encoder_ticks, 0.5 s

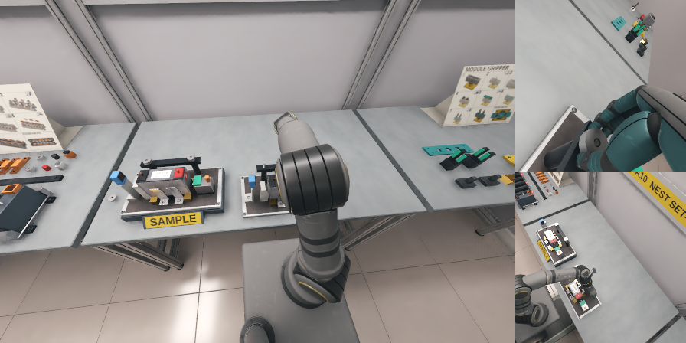R joints 128 -19 125 110 -24 61 103, 438 -82 115, 1 1 -100, -5 -100 -1, 21, tips 12 18 105, 18 52 105, 4 53 105. Torso joints 518. Base. Head -6 53. Camera 14 152 632, 60 -6 -80, -10 -100 0
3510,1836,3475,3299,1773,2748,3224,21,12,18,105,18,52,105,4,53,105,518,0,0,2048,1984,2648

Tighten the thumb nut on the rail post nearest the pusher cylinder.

3718,1513,3421,2953,2216,3204,3569,6,14,38,100,17,44,102,4,46,103,518,0,0,2048,1984,2648
